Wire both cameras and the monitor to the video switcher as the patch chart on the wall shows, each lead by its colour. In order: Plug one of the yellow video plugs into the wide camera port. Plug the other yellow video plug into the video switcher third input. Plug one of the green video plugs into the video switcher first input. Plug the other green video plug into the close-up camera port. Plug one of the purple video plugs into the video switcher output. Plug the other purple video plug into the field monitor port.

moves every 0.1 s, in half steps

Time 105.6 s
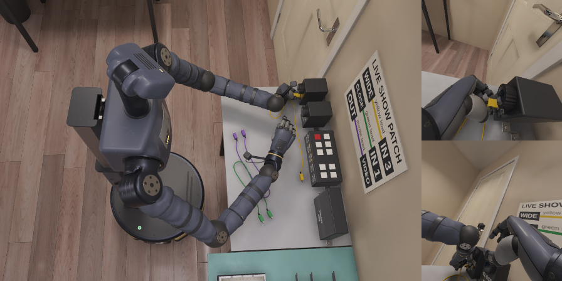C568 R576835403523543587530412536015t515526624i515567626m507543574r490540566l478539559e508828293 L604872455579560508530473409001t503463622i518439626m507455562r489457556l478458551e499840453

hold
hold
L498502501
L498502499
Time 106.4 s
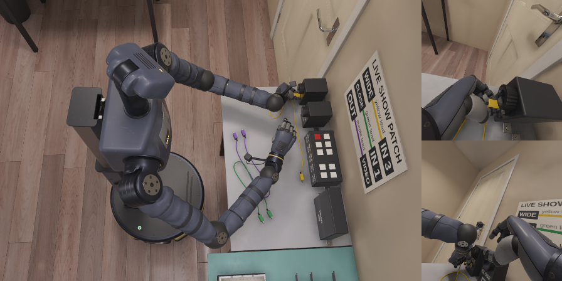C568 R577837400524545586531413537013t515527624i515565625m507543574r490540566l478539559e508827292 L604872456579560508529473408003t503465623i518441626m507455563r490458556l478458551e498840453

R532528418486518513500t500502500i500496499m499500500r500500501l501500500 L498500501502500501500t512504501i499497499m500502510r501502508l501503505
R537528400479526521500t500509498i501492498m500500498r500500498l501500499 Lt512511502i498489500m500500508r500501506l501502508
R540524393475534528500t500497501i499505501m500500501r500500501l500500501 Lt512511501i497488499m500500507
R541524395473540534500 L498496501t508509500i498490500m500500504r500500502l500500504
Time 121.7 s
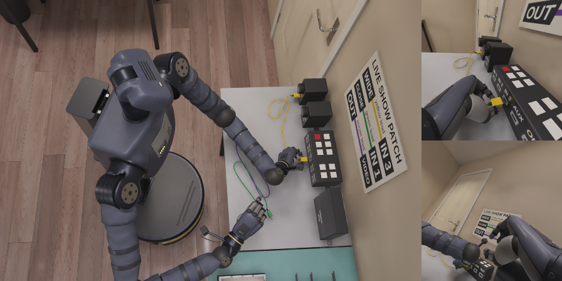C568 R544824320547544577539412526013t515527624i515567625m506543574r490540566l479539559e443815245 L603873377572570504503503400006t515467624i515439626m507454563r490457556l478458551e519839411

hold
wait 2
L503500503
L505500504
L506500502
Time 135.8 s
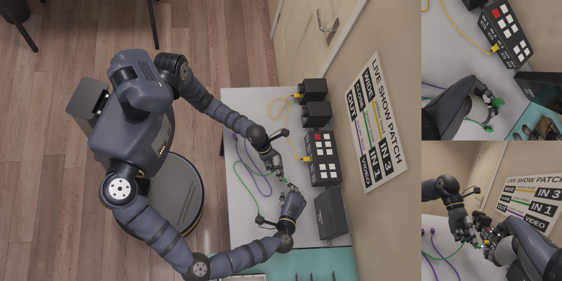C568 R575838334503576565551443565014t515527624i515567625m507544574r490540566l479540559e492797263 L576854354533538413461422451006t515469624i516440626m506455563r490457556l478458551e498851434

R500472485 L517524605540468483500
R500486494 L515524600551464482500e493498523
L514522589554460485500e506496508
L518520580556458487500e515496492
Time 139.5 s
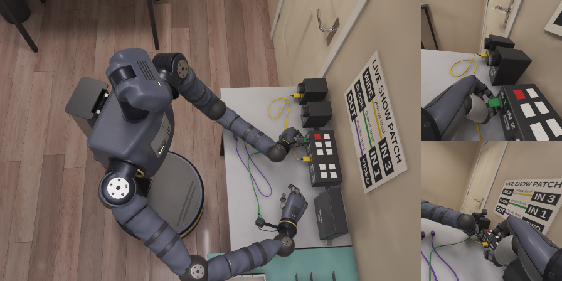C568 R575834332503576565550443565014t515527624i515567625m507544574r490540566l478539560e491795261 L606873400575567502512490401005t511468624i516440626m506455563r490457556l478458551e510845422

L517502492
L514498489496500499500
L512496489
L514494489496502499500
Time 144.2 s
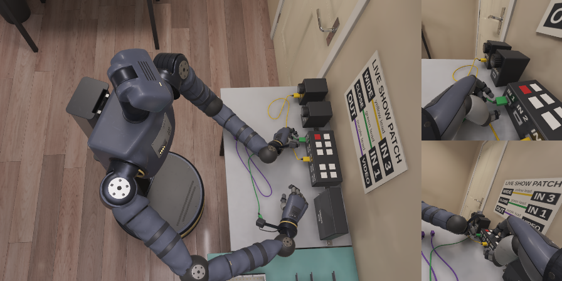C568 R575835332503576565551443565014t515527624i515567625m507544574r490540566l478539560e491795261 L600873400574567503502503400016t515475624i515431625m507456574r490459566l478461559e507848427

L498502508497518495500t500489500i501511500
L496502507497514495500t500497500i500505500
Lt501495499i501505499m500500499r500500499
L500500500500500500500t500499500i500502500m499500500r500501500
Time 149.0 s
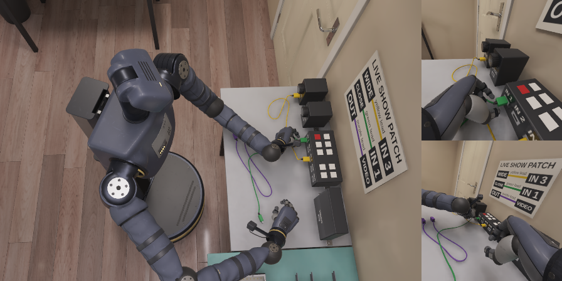C568 R568845319503585552570461560008t515531624i516562625m507544574r490540566l479539559e483791253 L601873400571571501502500400013t515473624i515433625m507457574r490459566l479461559e508847426

R470542447473538534500t500496501i499504501m500500501r500500501l500500501 L498496501i500498500
R474546455475538534500 L483482501t500501500
R476550462479536536500 L466466494e490504512
R478556475483530530500 L458458467e493502494
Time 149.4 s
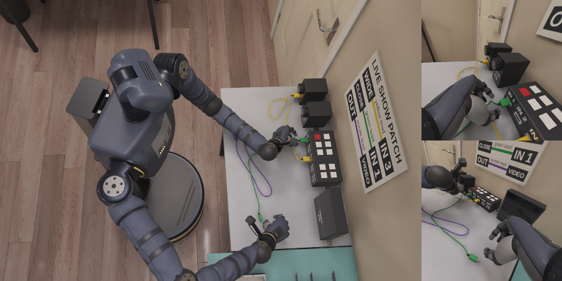C568 R562856310492592538591491541011t515528624i515565625m507544574r490540566l479539560e483774250 L596867398571571501502500400015t515475624i515432625m507457574r490459566l479461559e507848427

R481560488488524521500 L462460437502502501500e500500465
R487550500494512513500i500501500 L486482413e512494437
R494532505498504506500 L513508406502502499500e522484425
R499516504 L532530434
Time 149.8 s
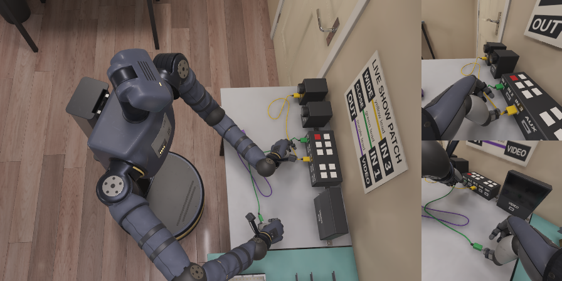C568 R559865309487593536594500533012t515528624i515565625m507544574r490540566l479539560e488772254 L595866380571570502501502400015t515475624i515432625m507457574r490459566l479461559e509846415

L542540471
R499500504 L535536494
L522522502
L510510501
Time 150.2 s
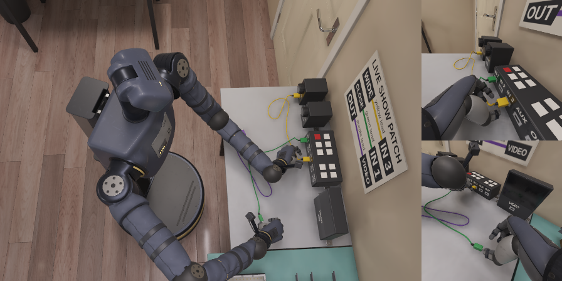C568 R559866310487593535594500533012t515528624i515565625m507544574r490540566l479539560e488772255 L602872378571570502501502400015t515475624i515432625m507457574r490459566l479461559e512843409

L502504499
hold
hold
hold
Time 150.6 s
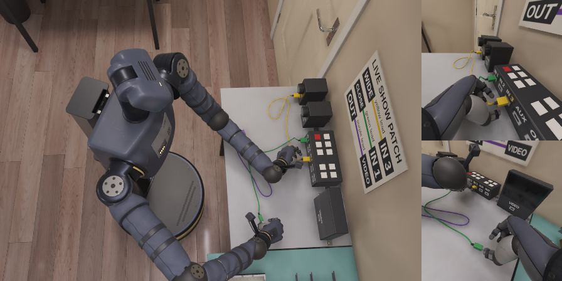C568 R559866310487593535594500534012t515528624i515565625m507544574r490540566l479539560e488772255 L602873378571570501500501400015t515475624i515432625m507457574r490459566l479461559e512843409

L501500498504498501500t500492500i500508500
L501500496506496502500t500498500i500503500
L499498496t501492498i501508498m500500498r500500498l500500499
Lt500496500i501506500m500499500r500501500l501500500
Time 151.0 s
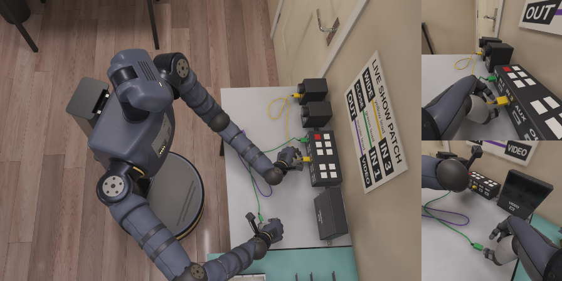C568 R559866310487593535594500533012t515528624i515565625m507544574r490540566l479539560e488772255 L602873378570571504502504400006t516469623i516439625m507457574r490459565l479461559e513842407

L500500500t500497500i500504500
Lr500500501l500500501
Lt500497500i500501500
Lt500498499i500503499
Lt500492498i501509497m500501498r500500498l500500498
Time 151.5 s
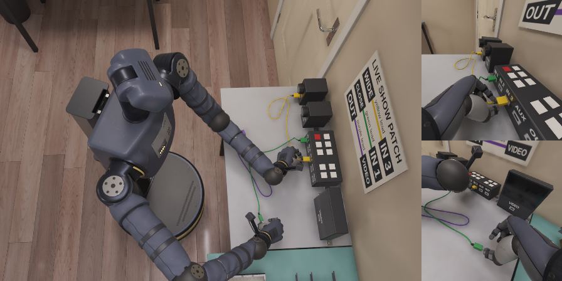C568 R559866310487593535594500533012t515528624i515565625m507544574r490540566l479539560e488772255 L602873378570571504502504400001t516465624i516442625m507456574r490460566l479461560e513842407

Lt499500500i500501500m500501500r499500500l501500500
Lt500495499i501505499m500500499r500500499l500500499
Lt501489497i502511496m500500497r500500497l500500497
L502500501t501486495i502514494l501500497
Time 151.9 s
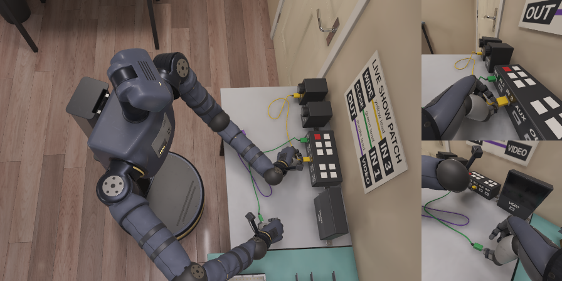C568 R559866310487593535594500533012t515528624i515565625m507544574r490540566l479539560e488772255 L602873378570571504502504400000t515462623i516445625m507456572r490460564l478461557e513842407

L509498498499502504500t501486495i502515494m500500497
L514496496498502506500t501488496i502514495m500500497r500500497l501499498
L514496496497502503500i503514495m500500497l500500498
L514498496t503490497i503514495m500500497r500500497l500500498
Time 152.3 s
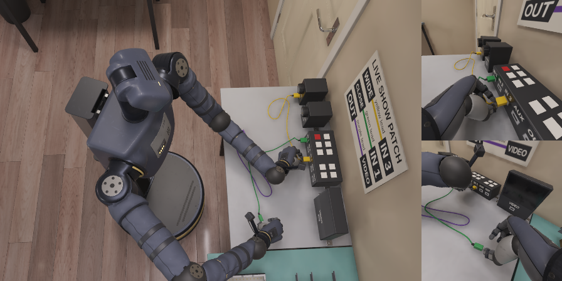C568 R559865310487593535594500534012t515528624i515565625m507544574r490540566l479539560e488772255 L603872377568573503502503400000t514460623i516444626m507456568r490460560l479460555e514841406

L514500494t502493498i502512496m500500497r500500497l500500498
L513500491t502496499i501509497m500500497l500499498
Lt502498500i501508498m500500497r500499498
Lt502500500i501507498m500499498r499498499l500499499
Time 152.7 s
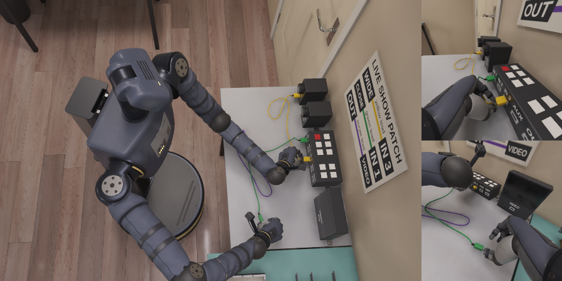C568 R559865310487593535594500534012t515528624i515565625m507544574r490540566l479539560e488772255 L603872377568573503502503400000t515460623i516442626m507456565r491459558l479460552e514841406

Li501506498m500500501r499498501l500500501
Lt500501500m500500503r500499502l500500502
Lt500502501i501505499m500501504r500500503l500501503
L506502502i501505499m500500504r500501503
L498502506r500501503l501501502
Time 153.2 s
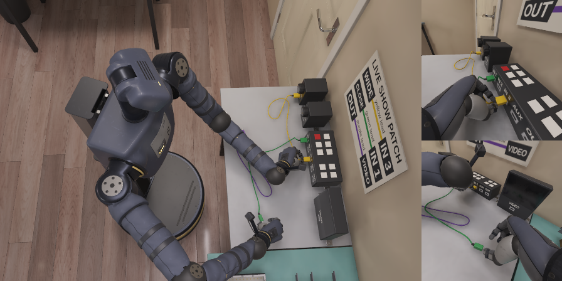C568 R559865310487593535594500533012t515528624i515565625m507544574r490540566l479539560e488772255 L603872377568573503502503400000t515462624i516442626m507456568r490459560l478460555e514841406

Lm499500502l501500502
L499502502m499500502r500500502
Ll500500501
Li500502499
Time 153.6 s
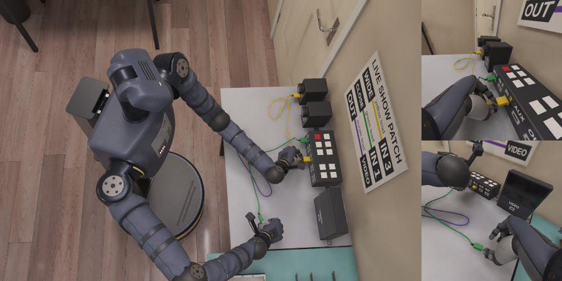C568 R559866310487593535594500533012t515528624i515565625m507544574r490540566l479539560e488772255 L602872378569573503501502400000t515463624i516444625m506456571r490459563l479460557e514842407

Ll500500501
Lm500500501
Li500502500r500500501
hold
Lt499500500
R501498498 Lt500503500i500498500m500500501
R501496498 Lt500509500i499491500m500500502r500501501l500500501
R500498500 Lt500512500i499486499r500500502
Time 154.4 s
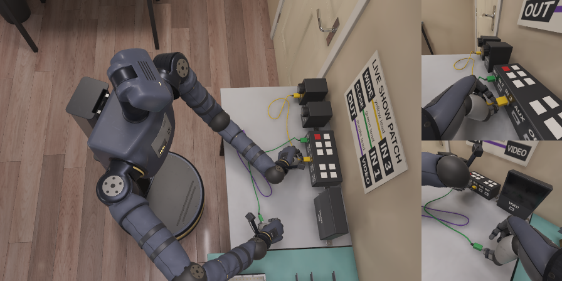C568 R559865309487593535594500533012t515528624i515565625m507544574r490540566l479539560e488772255 L602872378568573502501503400001t515466624i516443626m506456573r490459564l478460558e513842407

R499502502 Lt500511500i499486499r500500502
Li500492500r500500501l500501501
L498496501
R500500500 L481478501
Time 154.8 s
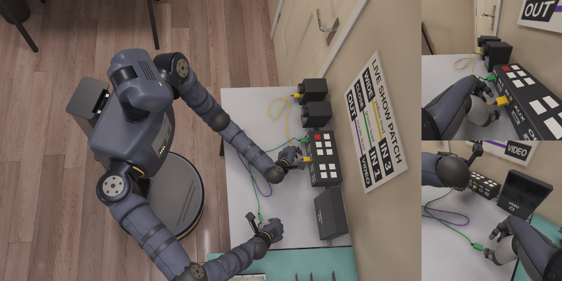C568 R559865310487593535594500533012t515528624i515565625m507544574r490540566l479539560e488772255 L602872378568573502501502400018t515476624i516430625m506456574r490460566l478461559e513842407

L463460500498504501500l501500500
L456454502485520502500e472526554
L457454504470538502500e463530583
L465458506465548504500e461526591
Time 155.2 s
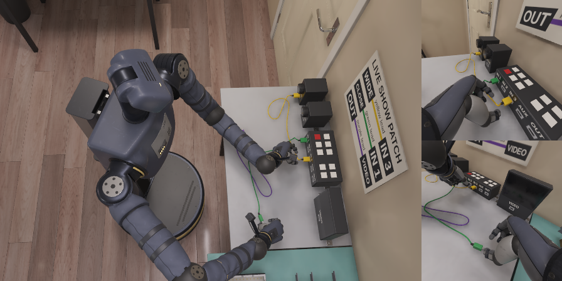C568 R559866309487593535594500534012t515528624i515565625m507544574r490540566l479539560e488772255 L593863377566573483486491401019t515477624i516430625m506456574r490460566l479461559e507847418

L475464507463550506500e467516586
L480470505464550510500e475506580
L482472503464552515500e485498573
L485472502465552519500e497490566
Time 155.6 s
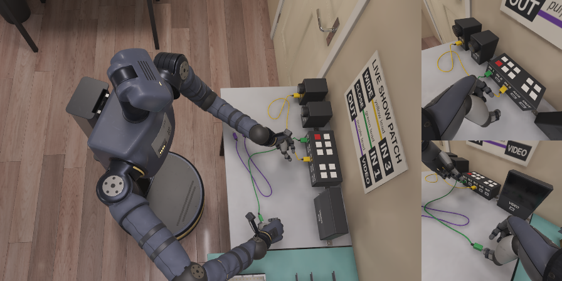C568 R559866310487593535594500534012t515528624i515565625m507544574r490540566l479539560e488772255 L587856377546567441452463420019t515477624i516430625m506456574r490460566l479461559e502849436

L485472502469552522500
L484470499472548523500
L482470497477540520500
L480472496485528514500
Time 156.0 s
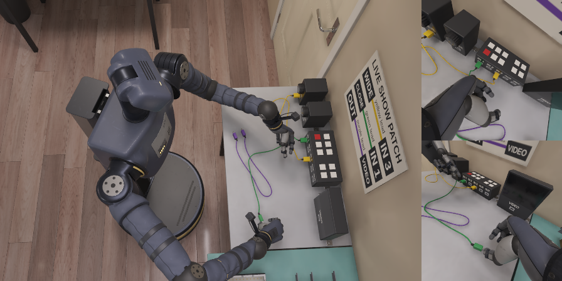C568 R559865310487593535594500533012t515528624i515565625m507544574r490540566l479539560e488772255 L582848376510557418437440451019t515477624i516430625m506456574r490460566l479461559e505845445

L482476497493516508500
L488484499496508505500
hold
hold
